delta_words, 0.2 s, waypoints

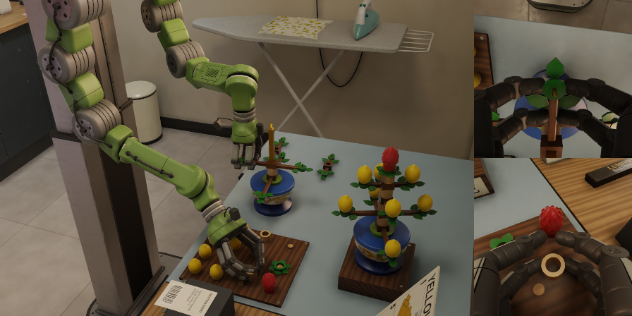R -8 859 900, 54 59 -61, -75 -1 -67, 8, tips 18 -14 145, 18 10 143, -18 19 146, -18 -19 146. L -10 774 1225, 2 100 1, 31 -2 95, 15, tips 18 16 129, 18 -14 129, -18 -11 129, -18 11 129. Base. Camera 899, -3 52 85, 100 5 0

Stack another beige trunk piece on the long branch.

R up 10 close 1t500500500i500499501m500491497r500509497 L left 1 away 1 tipaway 0 close 14t500492496i500512494m500510495r500489494 B500500500
